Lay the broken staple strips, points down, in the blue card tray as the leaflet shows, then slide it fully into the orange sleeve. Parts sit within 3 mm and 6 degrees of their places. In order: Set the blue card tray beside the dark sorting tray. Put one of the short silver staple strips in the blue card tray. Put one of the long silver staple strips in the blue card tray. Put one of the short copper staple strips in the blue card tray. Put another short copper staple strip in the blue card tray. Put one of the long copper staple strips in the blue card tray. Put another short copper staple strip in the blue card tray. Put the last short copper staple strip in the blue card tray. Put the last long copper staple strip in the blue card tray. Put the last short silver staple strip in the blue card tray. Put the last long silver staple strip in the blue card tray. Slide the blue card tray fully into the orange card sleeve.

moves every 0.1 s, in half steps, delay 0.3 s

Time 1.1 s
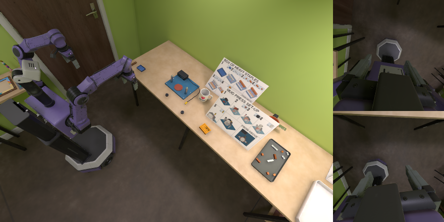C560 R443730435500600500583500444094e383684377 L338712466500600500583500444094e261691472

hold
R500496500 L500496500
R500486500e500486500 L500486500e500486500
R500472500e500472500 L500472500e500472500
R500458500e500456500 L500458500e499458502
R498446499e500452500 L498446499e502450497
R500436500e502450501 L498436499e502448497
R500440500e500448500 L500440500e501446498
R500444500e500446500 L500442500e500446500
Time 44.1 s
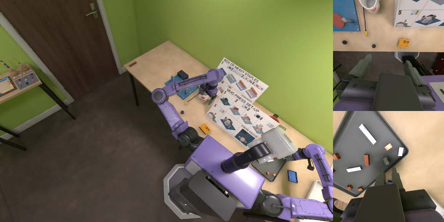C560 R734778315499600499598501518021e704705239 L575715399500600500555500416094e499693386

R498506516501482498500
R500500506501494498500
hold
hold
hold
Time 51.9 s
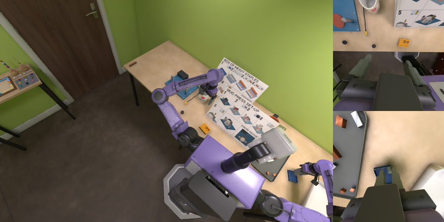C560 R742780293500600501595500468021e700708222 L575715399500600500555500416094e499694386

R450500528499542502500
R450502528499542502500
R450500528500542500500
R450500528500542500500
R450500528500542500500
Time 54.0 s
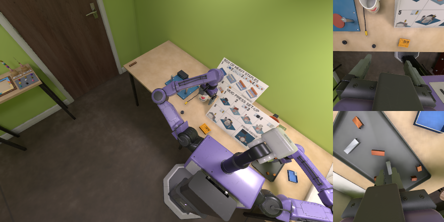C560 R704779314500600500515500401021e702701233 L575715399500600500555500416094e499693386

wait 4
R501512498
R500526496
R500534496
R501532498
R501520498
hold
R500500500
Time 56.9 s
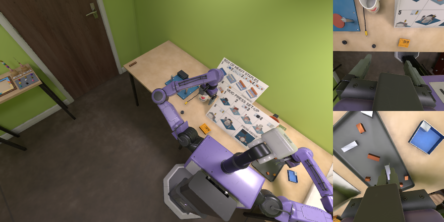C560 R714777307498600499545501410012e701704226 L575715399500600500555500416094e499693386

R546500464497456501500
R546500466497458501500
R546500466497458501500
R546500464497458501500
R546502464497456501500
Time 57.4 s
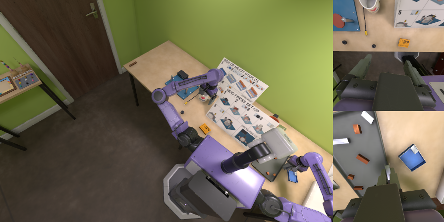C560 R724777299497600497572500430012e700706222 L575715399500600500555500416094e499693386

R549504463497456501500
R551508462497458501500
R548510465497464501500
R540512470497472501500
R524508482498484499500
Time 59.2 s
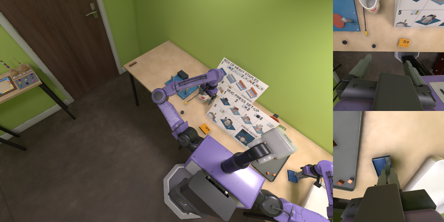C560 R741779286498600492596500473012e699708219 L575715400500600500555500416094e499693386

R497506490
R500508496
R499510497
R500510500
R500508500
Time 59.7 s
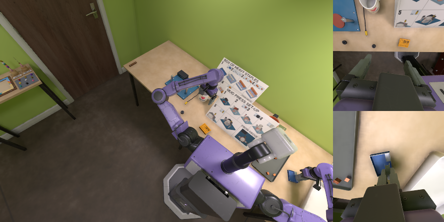C560 R740781283498600492596500473012e698709217 L575715399500600500555500416094e499693386

R500504504
R502502507
R503500510
hold
R501500503504500500500
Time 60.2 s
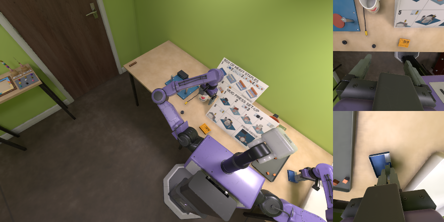C560 R740783282498600492596500473012e698709217 L575715399500600500555500416094e499693386

R498502499508500497500
R499504497512500496500
R499506497512500496500
R503508497
R505508498
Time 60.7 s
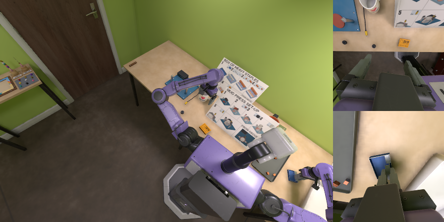C560 R740783284499600495596500473012e697710216 L575715399500600500555500416094e499693386

R507506498
hold
hold
hold
hold
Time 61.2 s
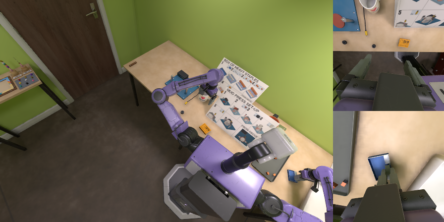C560 R741785283500600499596500473012e697711215 L575715399500600500555500416094e499693386

hold
hold
R500500500500500500509
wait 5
R500490500
R498472499
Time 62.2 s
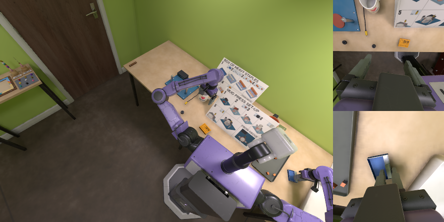C560 R741785283500600499596500473021e697711215 L575715399500600500555500416094e499693386

R477458504500494500500
R441458509500484500500
R404470516500476500500
R381484520500470500500
R371494522500468500500
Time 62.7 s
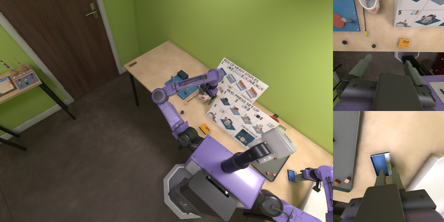C560 R739780283500600500597500475021e696710214 L575715399500600500555500416094e499693386

R366500523499466502500
R367502521501468503500
R372506520501470503500
R388510516501476503500
R415514514499482502500
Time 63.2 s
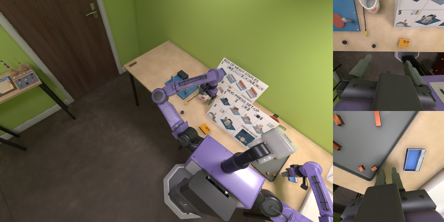C560 R712777288501600500600499498021e692713207 L575715399500600500555500416094e499693386

R447512509499488502500
R474508505
hold
hold
hold
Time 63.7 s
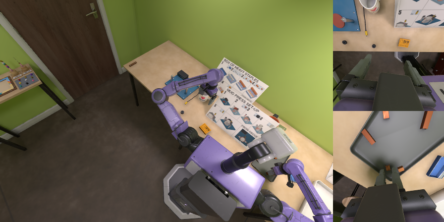C560 R693779291500600500599500513021e693713208 L575715399500600500555500416094e499693386

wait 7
R503514499500494500500
R504526500500488500500
R504536500
R502532501500494500500
R500520500
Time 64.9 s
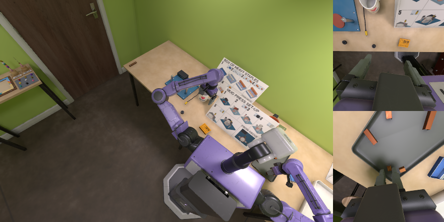C560 R692780291500600500599500515021e693713208 L575715399500600500555500416094e499693386

hold
hold
hold
R500500500500500500489
hold
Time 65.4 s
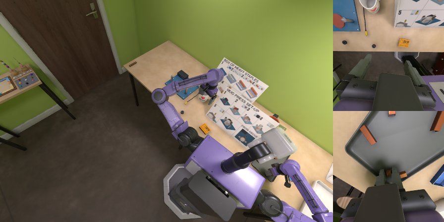C560 R693785291500600500598500519021e694713209 L575715399500600500555500416094e499693386

hold
R500500500500500500497
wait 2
R500482500
R507464498500502500500
R533452498500510500500
R564456495500520500500
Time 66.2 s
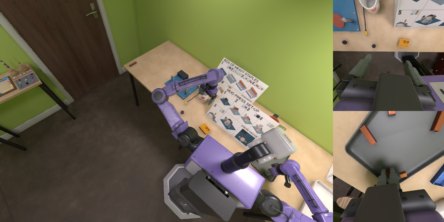C560 R693785291500600500598500519012e694713209 L575715399500600500555500416094e499693386

R599472494500530500500
R618486490500536500500
R628498490500538500500
R628500490498538499500e515494521
R624506491499536497500
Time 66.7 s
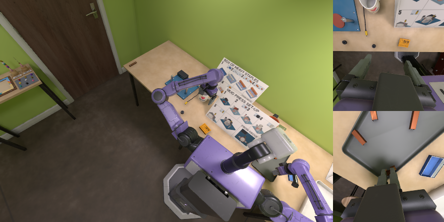C560 R702777291500600500600500509012e693713208 L574715399500600500555500416094e499693386

R613512491499532497500
R589514492501524498500
R562514494501516498500
R533510498
hold
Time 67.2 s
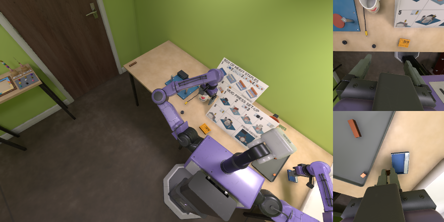C560 R730778289499600500598501481012e696711213 L575715399500600500555500416094e499694386

hold
hold
hold
hold
hold
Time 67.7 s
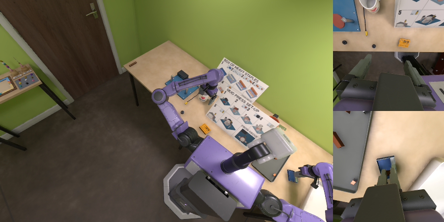C560 R738780288500600500597500474012e697710216 L575715399500600500555500416094e499694386

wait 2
R496504488
R492506476
R491508468
R492508471
R495508479
R497508486
R498508493
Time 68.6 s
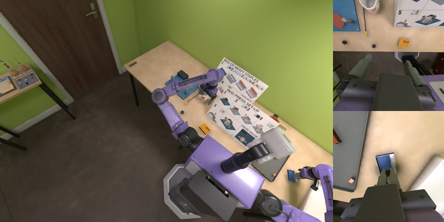C560 R737780285500600500597500474012e696711213 L575715399500600500555500416094e499694386

R500510496
R499510497
R500512500
R501510496
R505510493
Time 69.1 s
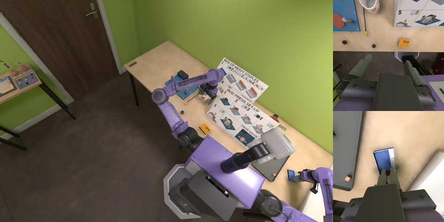C560 R736782281500600500597500474012e694713210 L575715399500600500555500416094e499694386

R504506491
R502504494
hold
hold
hold
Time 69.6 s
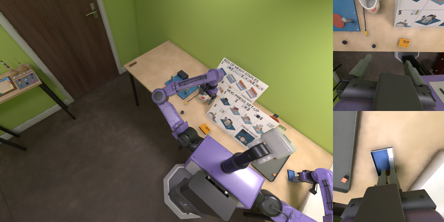C560 R737785280500600500597500474012e694713210 L575715399500600500555500416094e499694386

hold
hold
R500500500500500500509
hold
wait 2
R500490500
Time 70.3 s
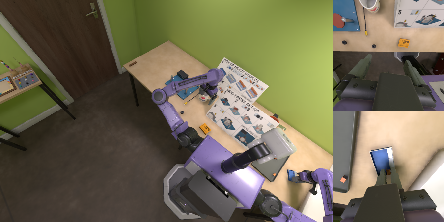C560 R737785280500600500597500474021e694713210 L575715399500600500555500416094e499694386

R500472500
R499458514500508500500
R497456535499522502500
R497466557499534502500
R496482569500540500500
R497494574500544500500
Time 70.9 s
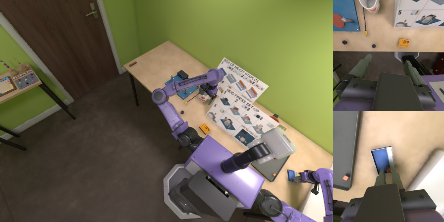C560 R737780281500600500596500471021e695712211 L575715399500600500555500416094e499694386

R494500575500544500500e525482562
R494500575500544500500
R494500575500544500500
R497500574501544498500
R497500574501544498500
